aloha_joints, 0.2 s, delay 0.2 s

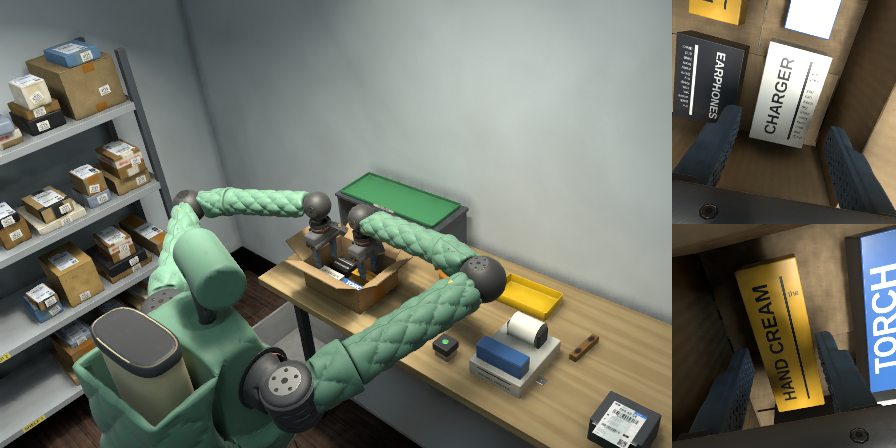R joints 102 26 -98 108 -81 84 -6, 690 41 56, 0 0 -100, -100 5 0, 47. L joints 95 49 -84 124 98 -96 -17, 622 159 103, 0 -1 -100, -100 4 0, 62. Torso joints 465. Base. Camera -503 -1059 1305, 59 60 -54, 65 -75 -12
[1.666, 0.861, -1.461, 2.162, 1.713, -1.677, -0.301, 0.56, 1.780, 0.451, -1.706, 1.883, -1.418, 1.473, -0.105, 0.42, 0.465, 0.000, 0.000, 0.000]

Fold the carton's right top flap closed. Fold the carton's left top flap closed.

[1.743, 0.898, -1.419, 2.123, 1.782, -1.713, -0.138, 0.56, 1.852, 0.478, -1.646, 1.881, -1.323, 1.519, -0.127, 0.07, 0.464, 0.000, 0.000, 0.000]
